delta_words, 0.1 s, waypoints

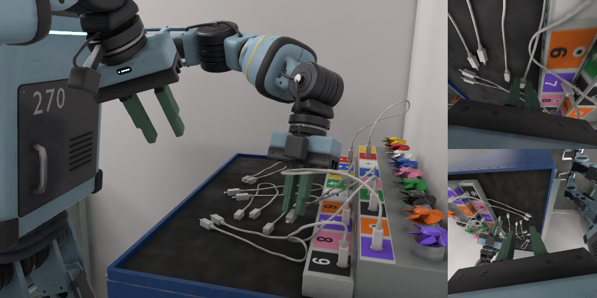R -81 112 568, 32 87 39, -95 27 17, 30. L 118 263 666, -19 93 -30, 82 -2 -57, 11. Base. Camera 310, 0 24 97, 100 0 0

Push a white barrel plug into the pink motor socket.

R away 1 tipaway 0 L right 11 up 33 away 19 tipnear 1 cw 9 tipright 11 close 11 B500500500
